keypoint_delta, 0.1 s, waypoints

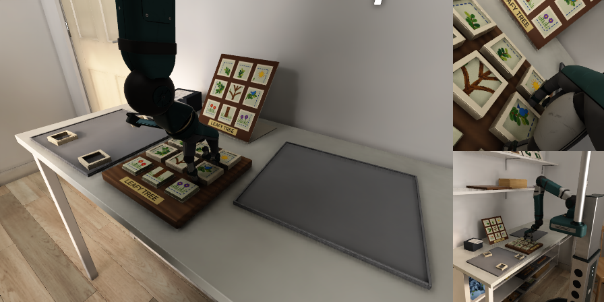R -42 312 455, 9 99 -6, 60 -1 80, 36, tips 16 12 124, 16 80 125, 6 45 63. Camera 351, 1 50 87, 100 -2 0

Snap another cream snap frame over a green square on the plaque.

R499498500495499493504499506t500493500i500507500m500500501
